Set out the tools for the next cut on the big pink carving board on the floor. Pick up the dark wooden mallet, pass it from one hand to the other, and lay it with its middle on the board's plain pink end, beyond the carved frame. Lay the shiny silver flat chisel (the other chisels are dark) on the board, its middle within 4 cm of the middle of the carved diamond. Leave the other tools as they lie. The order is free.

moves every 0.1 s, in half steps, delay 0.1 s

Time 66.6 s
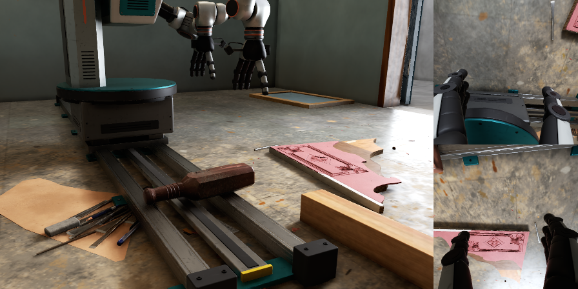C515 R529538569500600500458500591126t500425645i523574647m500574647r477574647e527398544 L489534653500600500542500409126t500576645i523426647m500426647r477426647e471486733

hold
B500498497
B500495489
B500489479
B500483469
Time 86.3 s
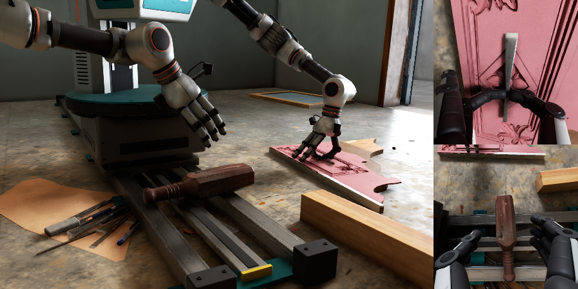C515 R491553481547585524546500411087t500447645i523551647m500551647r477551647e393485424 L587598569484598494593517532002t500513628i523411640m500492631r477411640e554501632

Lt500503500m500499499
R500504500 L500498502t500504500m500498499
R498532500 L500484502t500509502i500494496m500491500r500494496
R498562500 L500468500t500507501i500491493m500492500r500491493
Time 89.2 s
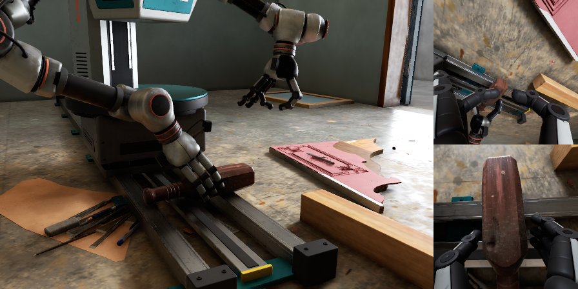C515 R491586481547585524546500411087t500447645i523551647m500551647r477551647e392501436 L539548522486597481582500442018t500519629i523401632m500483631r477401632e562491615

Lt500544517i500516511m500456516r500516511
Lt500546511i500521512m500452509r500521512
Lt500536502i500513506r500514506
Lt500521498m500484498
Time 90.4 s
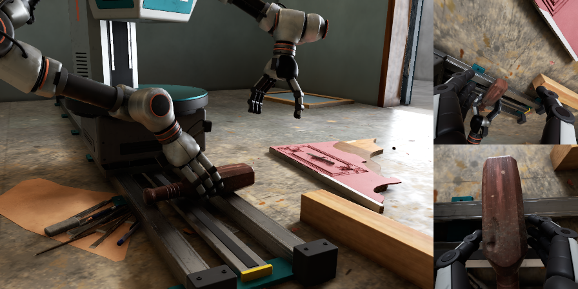C515 R491586481547585524546500411077t500451645i523546647m500546647r477546647e392501436 L539548522486597481582500442108t500565645i523438647m500439647r477438647e562491615

Rt500503500i500495500m500495500r500495500 Lt500502500
Rt500503500i500495500m500495500r500495500 Lt500494502i500506501m500509501r500506501
Rt500504500i500495500m500495500r500495500 Lt500500499i500501500m500502500r500501500
Ri500495500m500495500r500495500 Lt500496500i500501500m500501500r500502500
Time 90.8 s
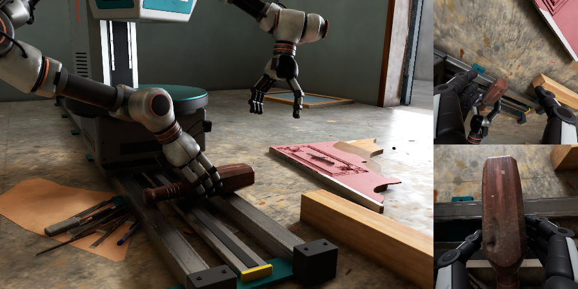C515 R491586481547585524546500411068t500454645i523540647m500540647r477540647e392501436 L539548522486597481582500442098t500560646i523444647m500445647r477444647e562491615

Rt500504500i500495500m500495500r500495500 Lt500489500i500505500m500504500r500505500
Rt500504500i500499500m500499500r500500501 Lt500499500i500500499m500499500r500499500
Rt500501500r500499500 Li500498500m500498500
Rt500510499i500495499m500495499r500495499 Lt500504499
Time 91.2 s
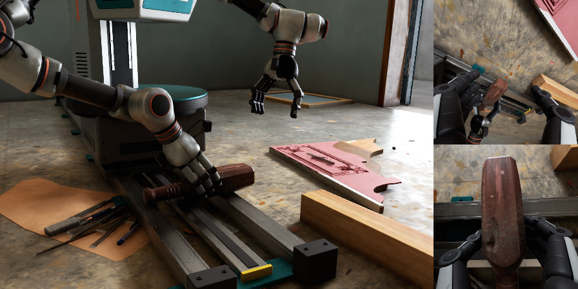C515 R491586481547585524546500411064t500456645i523538647m500538647r477538647e392501436 L539548522486597481582500442091t500555646i523446647m500446647r477446647e562491615

Rt500519497i500489499m500489499r500489498
Rt500526495i500485498m500485498r500486498
Rr500486498
Rt500526494i500484497m500484497r500484497
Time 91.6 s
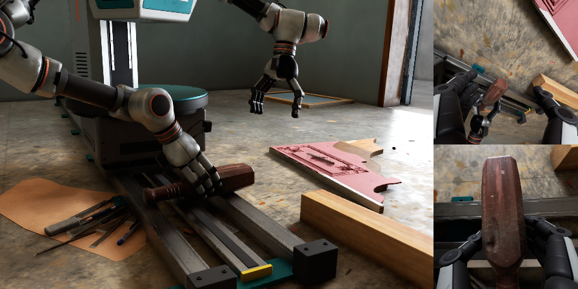C515 R491586481547585524546500411061t500458645i523537646m500537646r477537647e392501436 L539548522486597481582500442097t500558645i523443647m500444647r477444647e562491615

R500498500
R500484500
R500466502e503482481
R504446501500498500500
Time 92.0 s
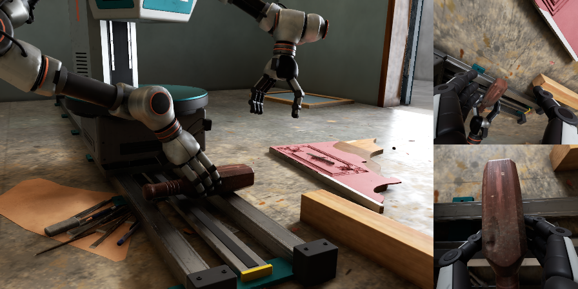C515 R490584481547585524546500411060t500458645i523536647m500536646r477536646e392500436 L539548522486597481582500442097t500558645i523443647m500444647r477444647e562491615

R511432506500494500500
R536438520500486500500
R563458533500476500500
R580474544502468500500
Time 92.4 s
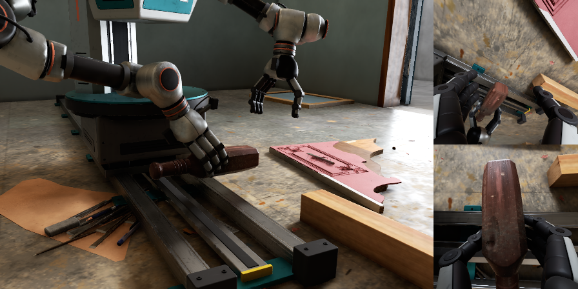C515 R496572484544586527552500415060t500458645i523536646m500536646r477536646e396497431 L540548522486597481582500442097t500558645i523443647m500444647r477444647e562491615

R586484547502464500500
R589490548502464498500
R586490547502466498500
R573490539500472500500
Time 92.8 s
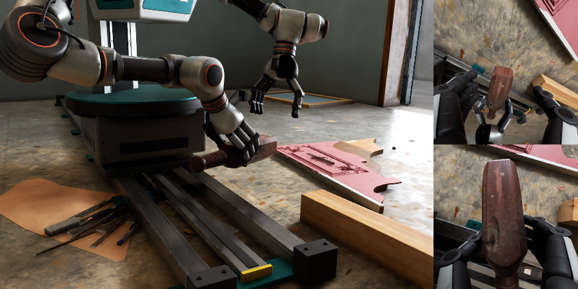C515 R515569495536585538573500432060t500458645i523536647m500536646r477536646e418504431 L539548522486597481582501442097t500558645i523443647m500444647r477444647e562491615

R554492528500478500500
R529494515
R509494504502496498500
hold
